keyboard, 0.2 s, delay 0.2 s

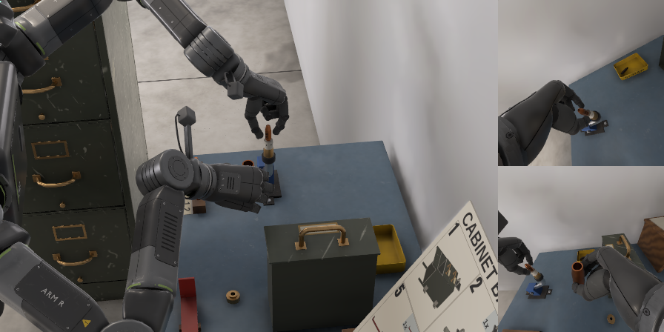R -31 955 1127, 12 70 71, 98 0 -17, 20, tips 16 29 124, 21 64 126, 4 64 125, -12 59 122, -28 61 110. L 8 973 1302, 0 100 0, -95 0 -30, 9, tips 16 -30 124, 15 -64 125, 6 -43 73, -10 -41 65, -21 -38 59. Base. Camera 1185, -2 63 77, 100 3 0

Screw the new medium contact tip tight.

R> x15 L> q24
